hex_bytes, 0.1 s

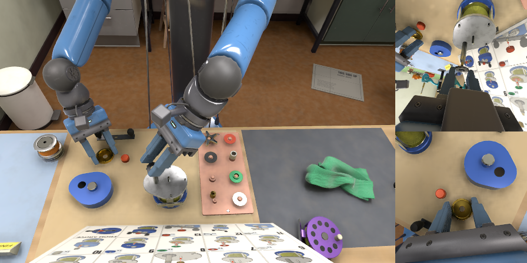R -226 581 364, 28 89 -37, -79 0 -61, 44. L -73 454 261, -56 74 -36, 54 0 -84, 26. Base. Camera 600, 4 79 61, 100 -4 0

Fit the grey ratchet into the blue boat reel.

80080080080080080090181D7F981C800800800C28800800800
